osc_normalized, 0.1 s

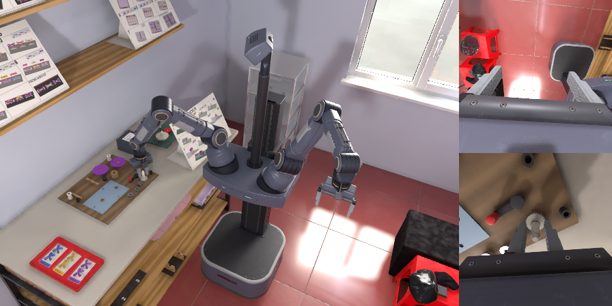R 251 -535 47, 0 0 -100, -90 44 0, 28. L 342 464 407, 0 0 -100, 0 -100 0, 110. Base. Camera 1375 497 1441, -70 -32 -64, -45 89 4

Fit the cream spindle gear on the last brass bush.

[0.000, 0.000, 0.000, 0.000, 0.000, 0.000, 0.87, 0.000, 0.000, 0.000, 0.000, 0.000, 0.000, -1.00, 0.000, 0.000, 0.000]
